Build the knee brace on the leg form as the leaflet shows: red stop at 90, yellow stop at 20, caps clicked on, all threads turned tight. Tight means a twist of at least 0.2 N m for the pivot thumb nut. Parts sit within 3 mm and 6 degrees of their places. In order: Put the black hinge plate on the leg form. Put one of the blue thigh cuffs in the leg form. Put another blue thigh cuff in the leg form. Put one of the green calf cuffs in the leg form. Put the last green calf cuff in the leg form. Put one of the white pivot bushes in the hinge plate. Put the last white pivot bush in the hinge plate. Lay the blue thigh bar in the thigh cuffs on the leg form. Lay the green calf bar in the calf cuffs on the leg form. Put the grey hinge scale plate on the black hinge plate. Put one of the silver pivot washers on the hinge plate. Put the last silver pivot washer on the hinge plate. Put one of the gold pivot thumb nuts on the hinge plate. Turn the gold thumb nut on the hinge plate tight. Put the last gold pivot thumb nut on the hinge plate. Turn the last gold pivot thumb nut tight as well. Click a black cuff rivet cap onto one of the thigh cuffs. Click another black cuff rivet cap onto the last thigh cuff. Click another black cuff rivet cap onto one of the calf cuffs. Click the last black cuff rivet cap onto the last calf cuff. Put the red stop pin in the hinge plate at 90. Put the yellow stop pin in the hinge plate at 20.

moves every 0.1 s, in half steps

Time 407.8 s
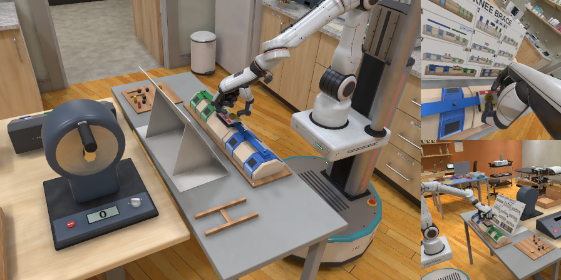C536 R525681538500600498402500517019t524538654i524595656m509562605r486557594l470556585e642583591

R459472554
R444488571500498500500
R437502578
R432508581502498501500
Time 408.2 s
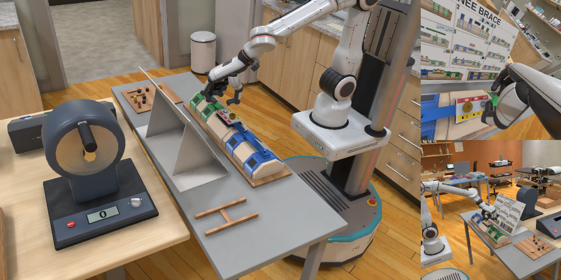C536 R514678552501600498401502515019t524538654i524595656m509562605r486557594l470556585e639583589

R432512584
R433512583
R433512583502498504500
R435512584
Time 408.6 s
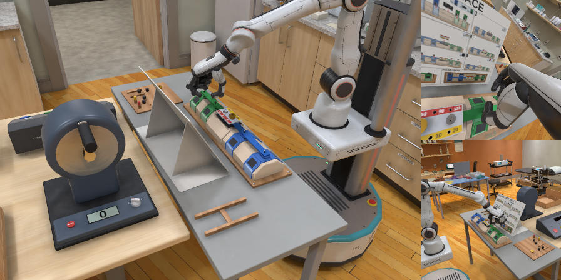C536 R500681570502600498401502513019t524538654i524595656m509562605r486557594l470556585e629583587

R434512585500498503500
R435512584502498501500
R435512584503498502500
R435512584502498504500
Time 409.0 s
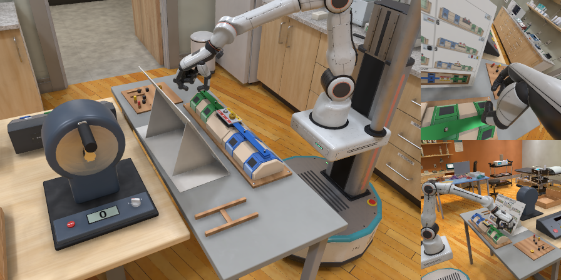C536 R485684588502600499401502511019t524538654i524595656m509562605r486557594l470556585e615585588

R435512584
R435512584500498503500
R435512584
R437512581502498504500
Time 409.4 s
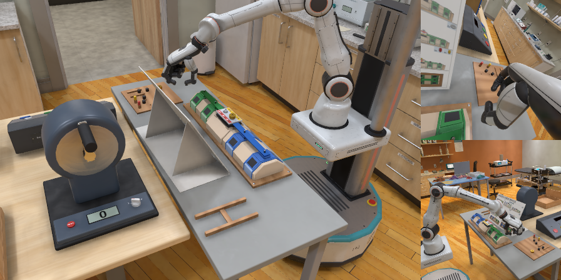C536 R471687606502600498400502509019t524538654i524595656m509562605r486557594l470556585e600591594

R440512577
R443510572500498503500
R449510567
R455510559
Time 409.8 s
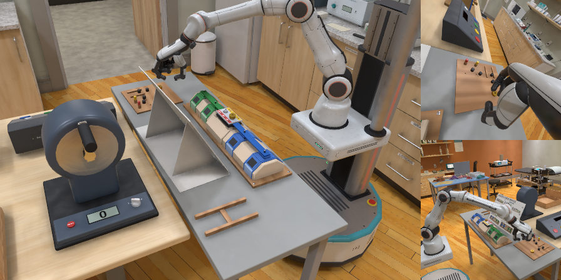C536 R458689623502600498400502507019t524538654i524595656m509562605r486557594l470556585e588599601

R460510552503498502500
R463512545
R470514538500500503500
R475516531
